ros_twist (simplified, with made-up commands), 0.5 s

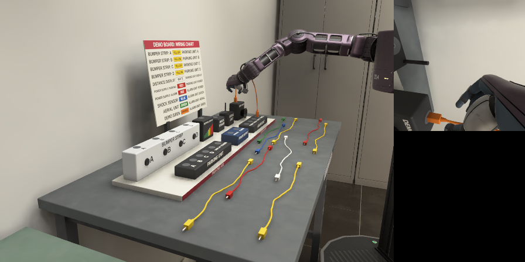R 607 -398 162, -29 -70 -65, 87 -48 13, 17, tips 12 19 104, 13 60 106, 6 36 61, -8 33 54, -18 33 49. Base. Camera 896 1206 396, -6 -96 -26, -100 6 -1

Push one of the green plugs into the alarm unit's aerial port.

twist: {linear: {x: -0.043, y: 0.093, z: 0.023}, angular: {x: 0.32, y: 0.03, z: 0.36}}
gripper: {position: 0.016}
thumb: {thumb_x: 0.000, thumb_y: 0.000, thumb_z: 0.000}
index: {index_x: 0.000, index_y: 0.000, index_z: 0.000}
middle: {middle_x: 0.000, middle_y: 0.000, middle_z: 0.000}
ring: {ring_x: 0.000, ring_y: 0.001, ring_z: 0.002}
little: {little_x: -0.001, little_y: 0.000, little_z: 0.002}
cmd_vel: {linear: {x: 0.000, y: 0.000}, angular: {z: 0.000}}
